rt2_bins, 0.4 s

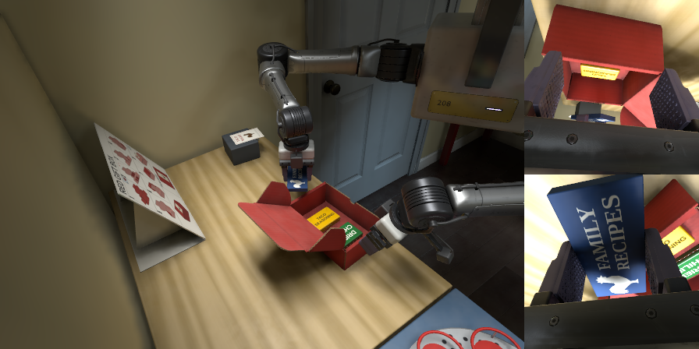R 432 -385 119, 0 -1 -100, -42 91 -1, 57. L 559 -116 116, -18 -39 -91, 91 -41 0, 84. Base. Camera 1076 -63 694, -65 -45 -62, -50 86 -10

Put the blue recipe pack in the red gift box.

0 154 186 125 129 129 207 107 128 128 128 128 128 128 27 128 128 128
